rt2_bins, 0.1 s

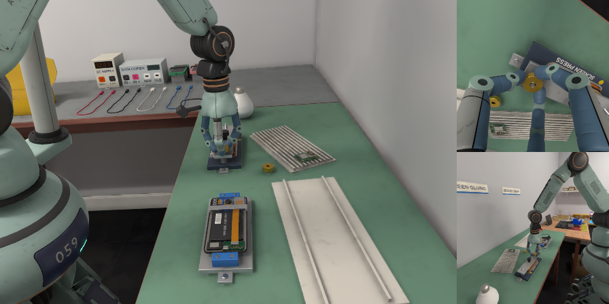R 310 303 52, 0 0 -100, -14 99 0, 21, tips 0 -19 145, 18 0 145, -8 17 145. Base. Camera 531 -441 430, -24 86 -45, 97 23 -8

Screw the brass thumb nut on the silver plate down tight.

0 128 128 128 128 128 128 208 128 126 128 129 129 128 127 129 128 128 128 128
